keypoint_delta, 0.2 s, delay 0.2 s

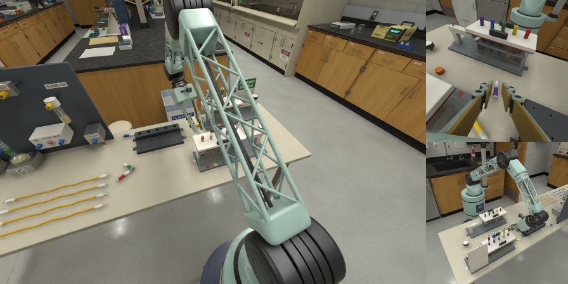R -87 613 727, 40 74 -55, -81 0 -59, 29. Base. Camera 682, 0 71 70, 100 0 0

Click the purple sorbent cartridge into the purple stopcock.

R502511495501500503501501502 B500500500
